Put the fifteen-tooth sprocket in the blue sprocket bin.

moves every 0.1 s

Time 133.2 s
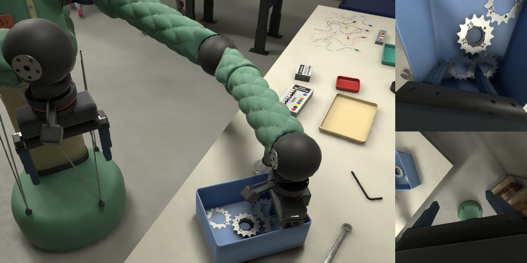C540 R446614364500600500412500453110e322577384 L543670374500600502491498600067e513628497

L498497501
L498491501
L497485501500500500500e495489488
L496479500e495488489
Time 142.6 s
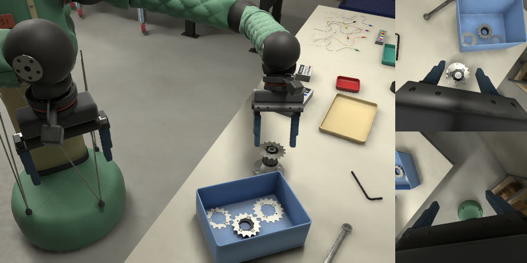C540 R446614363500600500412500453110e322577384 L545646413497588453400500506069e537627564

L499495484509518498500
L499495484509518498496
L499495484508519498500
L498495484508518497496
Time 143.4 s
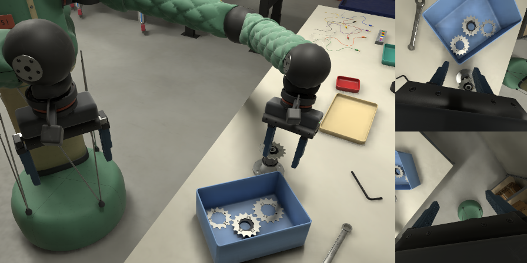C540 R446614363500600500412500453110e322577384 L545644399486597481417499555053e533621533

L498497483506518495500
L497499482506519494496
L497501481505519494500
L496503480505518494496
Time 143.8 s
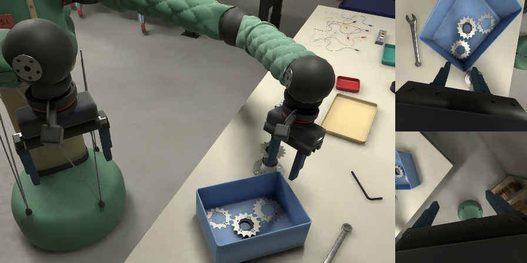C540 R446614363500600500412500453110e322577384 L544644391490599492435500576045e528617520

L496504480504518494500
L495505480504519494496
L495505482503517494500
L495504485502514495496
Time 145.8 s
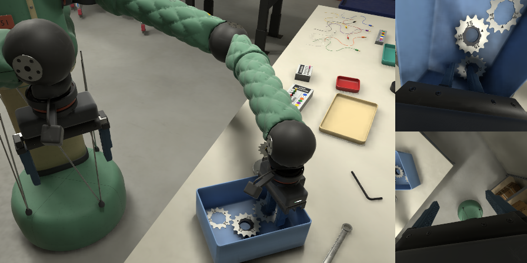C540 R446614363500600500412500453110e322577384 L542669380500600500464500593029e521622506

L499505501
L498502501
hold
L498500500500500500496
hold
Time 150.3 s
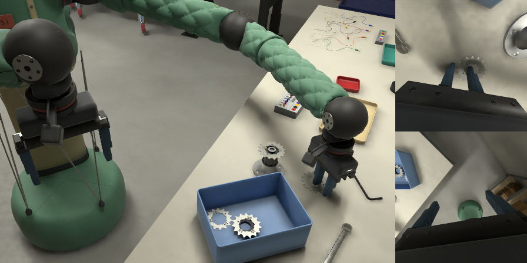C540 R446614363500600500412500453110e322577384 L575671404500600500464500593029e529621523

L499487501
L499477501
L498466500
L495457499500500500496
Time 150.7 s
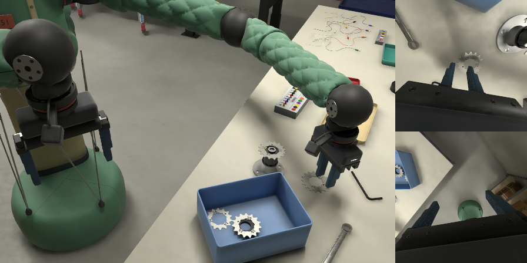C540 R446614364500600500412500453110e322577384 L575662404500600500464500593029e529618523

L490450497e495480485
R498498500 L480453492500501500500
L467463485500502500500
L455478479500503500500
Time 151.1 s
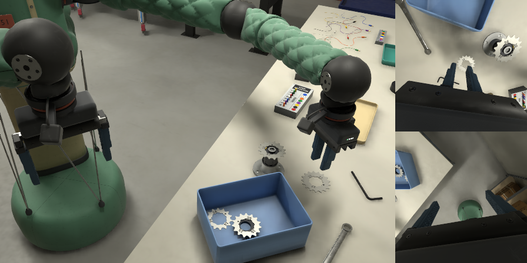C540 R446613363500600500412500453110e321577384 L565645399500600500466500594025e529611521

L450490478
L449496477500502500500e488503476
L448498477500503500497
L448497477500503500500
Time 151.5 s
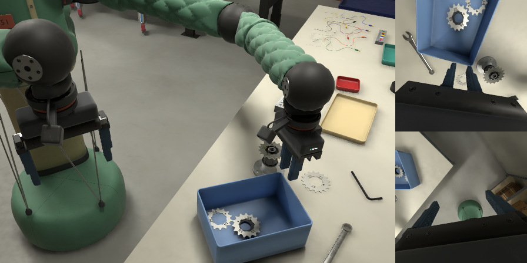C540 R446614363500600500412500453110e322577384 L545644390500600500469500595022e527611515

L447498477500503500500
L449500478
L449503478500502500500
L453505480500502500500e483506472
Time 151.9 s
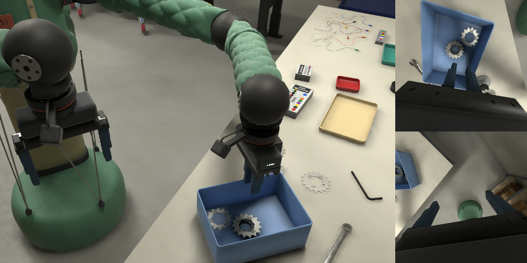C540 R446614363500600500412500453110e322577384 L524645380500600500472500596022e522614507

L459506483e484505474
L469505487e486505479
L478504492
L487502496
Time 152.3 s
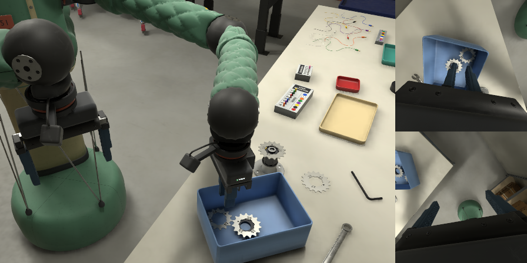C540 R446614363500600500412500453110e322577384 L513648375500600500473500596022e519615501

R499498501
hold
hold
L498498500
L498501500
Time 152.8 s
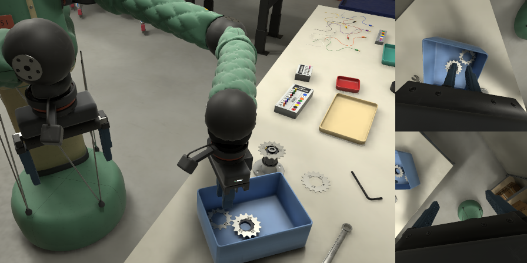C540 R446613363500600500412500453110e322577384 L513648375500600500473500596022e518615500

L498506500500501500500
L499513500
L499519500
L499525500
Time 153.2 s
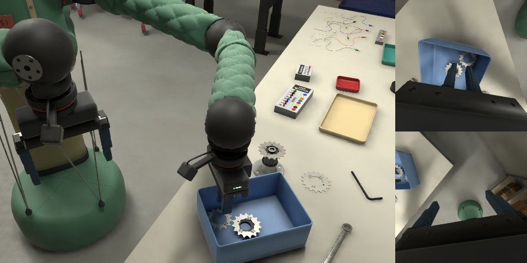C540 R446614363500600500412500453110e322577384 L513654375500600500474500596022e518618501

L498530501
L498529501
L499525501
L499519500
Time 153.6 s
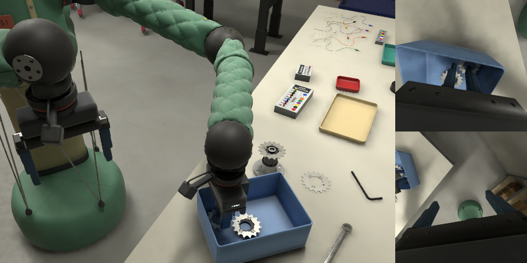C540 R446614363500600500412500453110e322577384 L513666375500600500474500596022e517624502

L499513501
L498508501
L498504501
L498501500
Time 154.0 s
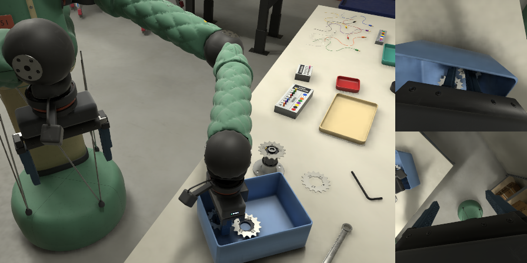C540 R446613363500600500412500453110e322577384 L513671375500600500474500596022e517626502

L498500500500500500496
hold
hold
L499500500500500500496
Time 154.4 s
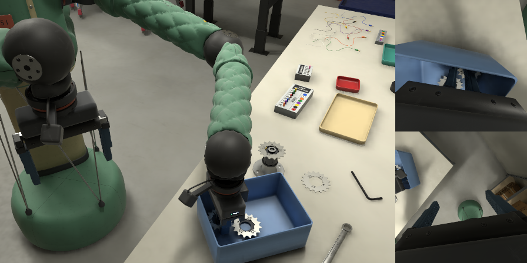C540 R446613363500600500412500453110e322577384 L513671375500600500474500596018e517626502

hold
L499500500500500500496
hold
L499500501500500500496
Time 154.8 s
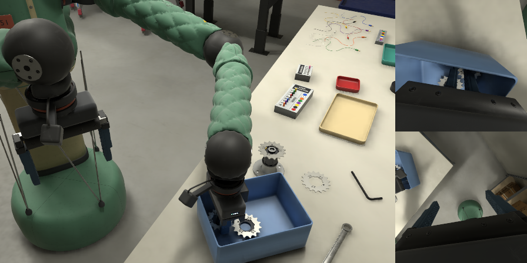C540 R446614363500600500412500453110e322577384 L513671375500600500474500596015e517626502

hold
hold
L497494500e495496492
L496488499
L496479498
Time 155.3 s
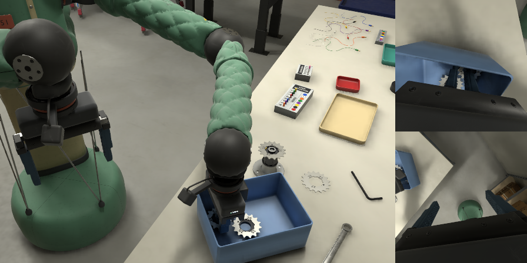C540 R446614363500600500412500453110e322577384 L512668374500600500474500596015e517625501

L497473499
L498464499
L500458499
L504455502
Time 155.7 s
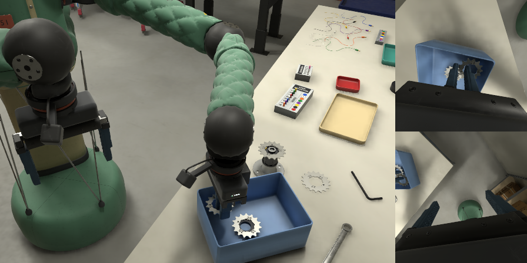C540 R446613363500600500412500453110e322577384 L512654374500600500474500596015e517619500

L512458508
L526472521
L537487531e513494520
L544497537
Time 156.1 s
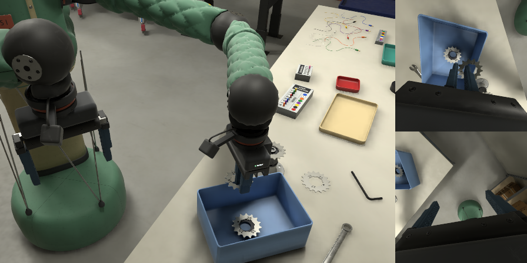C540 R446613363500600500412500453110e322577384 L524645383500600500474500596015e522614506

L544498536
R498499501 L544499537
L542498536
L542497536
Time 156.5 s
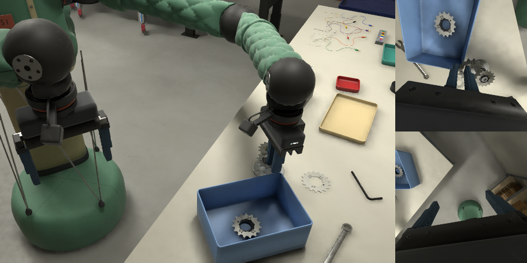C540 R446614364500600500412500453110e322577384 L543645397500600500474500596015e529614520

L543498537e509499523
L544499537e508498523
L544500538e507500522
L542504538e506503521
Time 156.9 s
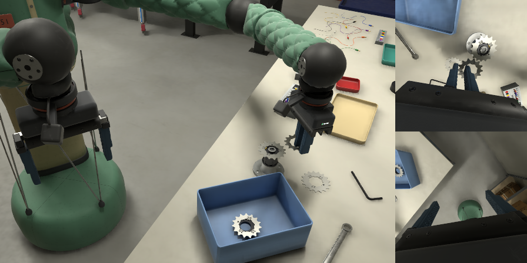C540 R446614364500600500412500453110e322577384 L561645413500600500474500596015e534613534

L539509537e505504521
L533517534e504506517
L526524530
L518533522
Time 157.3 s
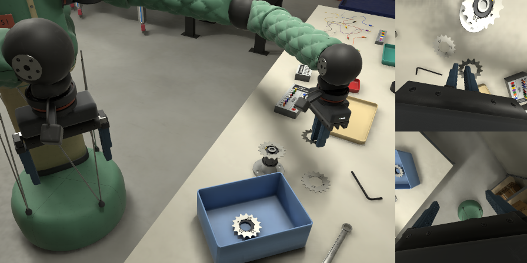C540 R446614364500600500412500453110e321577384 L575654426500600500474500596015e537615546

L510536513
L503533506
L500528502
L498519500
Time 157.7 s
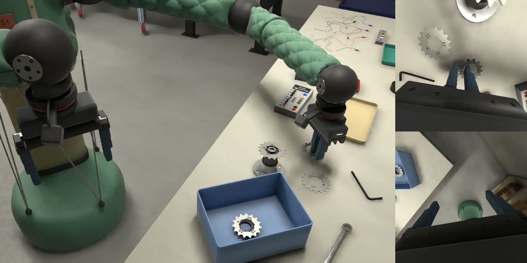C540 R446614363500600500412500453110e322577384 L577668428500600500474500596015e537620549

L498513500
L498506501
L499503501
L499500500
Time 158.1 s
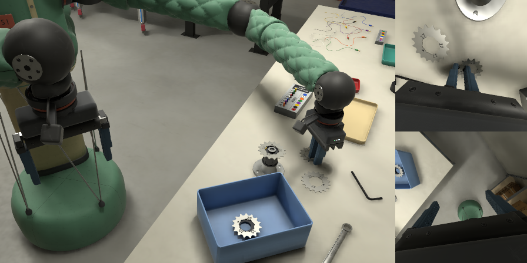C540 R446614364500600500412500453110e321577384 L577671428500600500474500596015e536622550

hold
hold
hold
L498498501500500500510
L499498501500500500507
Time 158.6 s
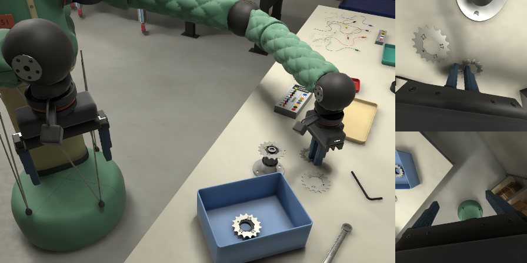C540 R446614363500600500412500453110e321577384 L577671428500600500474500596015e536622549

hold
hold
L498496500
L498490501
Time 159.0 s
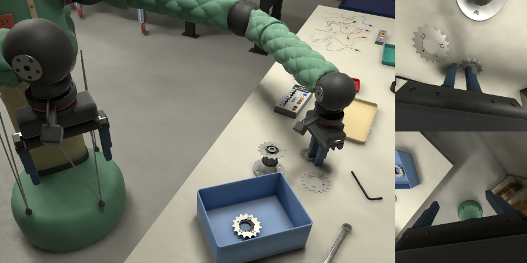C540 R446614364500600500412500453110e322577384 L577671428500600500474500596022e536622549

L498482501500500500540
L499470501499500500540e500490489
L498460500499499500540
L494457499499494503540
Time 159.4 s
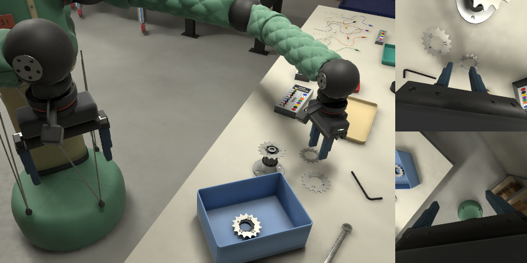C540 R446614364500600500412500453110e321577384 L577661428500600499473500596050e537618549

L490460498498489506530
L487475498497486509500
L487487497496484510500
L486495497495483510500
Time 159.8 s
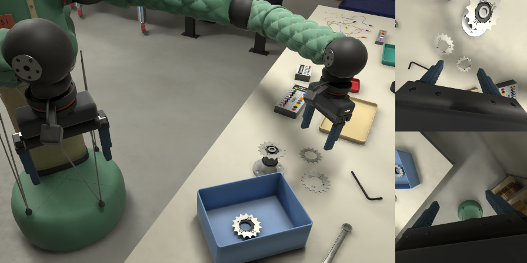C540 R446614364500600500412500453110e322577384 L572651427489599494456500590080e537616549

L486495497494483509500
L486495497494483509500
L486494497494483508500e499508504
L486495497493483508500e500507507
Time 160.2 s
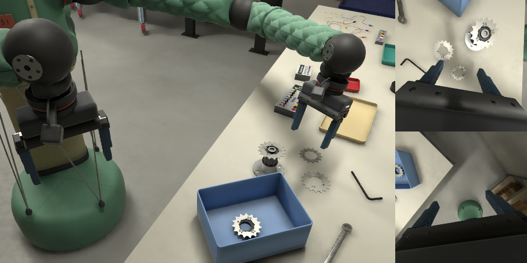C540 R446614364500600500412500453110e321577384 L567649426480596482435500576080e537619554

L486494497492484508500
L486495497491483507500
L486494496491483507500
L487495496491484506500
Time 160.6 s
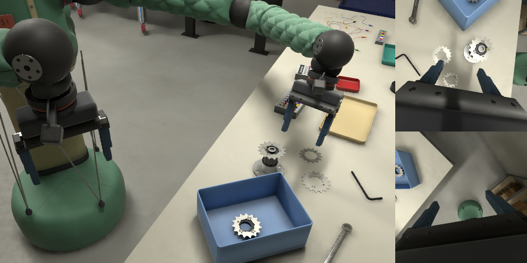C540 R446614364500600500412500453110e322577384 L562648424476591466419501558080e538622562

L487494496491483506500
L486495497491483505500
L487494497490483504500
L487494497489484504500
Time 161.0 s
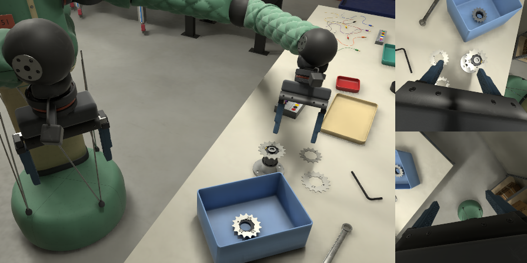C540 R446614364500600500412500453110e322577384 L557647422481584449407501537080e538624572

L487494497489484503500
L487494497489483503500
L487495496489483502500e499502514
L487494496489483501500
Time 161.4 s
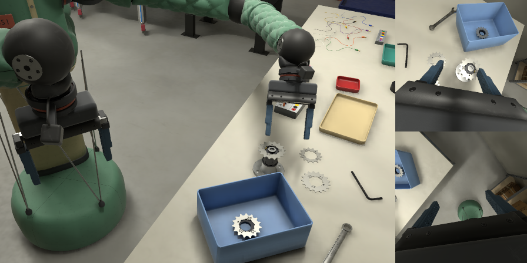C540 R446614364500600500412500453110e322577384 L552645421492574434401501513080e538625581

L488494497489484501500
L487500497489483500500
L489506496490484499500
L489516495491486499500
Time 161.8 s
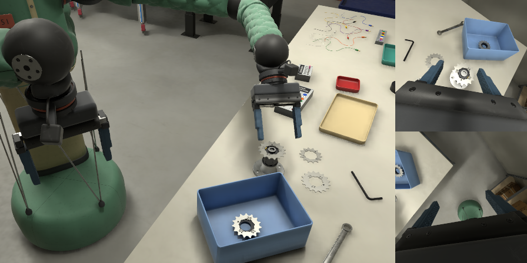C540 R446614364500600500412500453110e322577384 L548646419509564423401501489080e537626587

L491523495492489499500
L493522496494492499500
L495516497496494499500
L497506499
